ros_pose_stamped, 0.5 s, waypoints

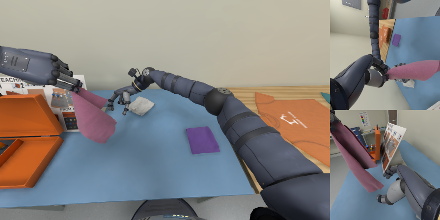R 506 202 155, -64 31 -70, 44 90 0, 60, tips 15 10 124, 23 85 125, 7 84 125, -10 40 66, -21 40 59. L 437 270 334, 59 -15 -79, 24 97 0, 0, tips 15 -43 122, 23 -58 125, 6 -56 124, -10 -43 56, -22 -42 51. Base. Head -3 46. Camera 131 -3 531, 70 -4 -72, -5 -100 0
right_pose: {position: {x: 0.5057, y: 0.2017, z: 0.1552}, orientation: {x: -0.208, y: -0.898, z: -0.086, w: 0.378}}
right_gripper: {position: 0.0597}
right_thumb: {thumb_x: 0.0149, thumb_y: 0.0097, thumb_z: 0.1241}
right_index: {index_x: 0.0234, index_y: 0.0847, index_z: 0.1250}
right_middle: {middle_x: 0.0065, middle_y: 0.0842, middle_z: 0.1250}
right_ring: {ring_x: -0.0097, ring_y: 0.0402, ring_z: 0.0662}
right_little: {little_x: -0.0209, little_y: 0.0395, little_z: 0.0592}
left_pose: {position: {x: 0.4374, y: 0.2698, z: 0.3338}, orientation: {x: 0.113, y: 0.939, z: -0.041, w: 0.322}}
left_gripper: {position: 0.0000}
left_thumb: {thumb_x: 0.0155, thumb_y: -0.0426, thumb_z: 0.1223}
left_index: {index_x: 0.0231, index_y: -0.0579, index_z: 0.1247}
left_middle: {middle_x: 0.0058, middle_y: -0.0557, middle_z: 0.1241}
left_ring: {ring_x: -0.0104, ring_y: -0.0429, ring_z: 0.0558}
left_little: {little_x: -0.0220, little_y: -0.0420, little_z: 0.0510}
base: {forward: 0.0000, left: 0.0000, turn_left: 0.000}
head: {pan: -0.051, tilt: 0.800}

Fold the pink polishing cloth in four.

right_pose: {position: {x: 0.4900, y: 0.2125, z: 0.1392}, orientation: {x: -0.212, y: -0.896, z: -0.088, w: 0.380}}
right_gripper: {position: 0.0600}
right_thumb: {thumb_x: 0.0150, thumb_y: 0.0095, thumb_z: 0.1241}
right_index: {index_x: 0.0234, index_y: 0.0843, index_z: 0.1250}
right_middle: {middle_x: 0.0065, middle_y: 0.0839, middle_z: 0.1250}
right_ring: {ring_x: -0.0097, ring_y: 0.0402, ring_z: 0.0656}
right_little: {little_x: -0.0213, little_y: 0.0396, little_z: 0.0585}
left_pose: {position: {x: 0.4372, y: 0.2690, z: 0.3341}, orientation: {x: 0.113, y: 0.939, z: -0.041, w: 0.322}}
left_gripper: {position: 0.0001}
left_thumb: {thumb_x: 0.0166, thumb_y: -0.0490, thumb_z: 0.1198}
left_index: {index_x: 0.0222, index_y: -0.0527, index_z: 0.1228}
left_middle: {middle_x: 0.0063, middle_y: -0.0519, middle_z: 0.1226}
left_ring: {ring_x: -0.0102, ring_y: -0.0426, ring_z: 0.0558}
left_little: {little_x: -0.0216, little_y: -0.0420, little_z: 0.0510}
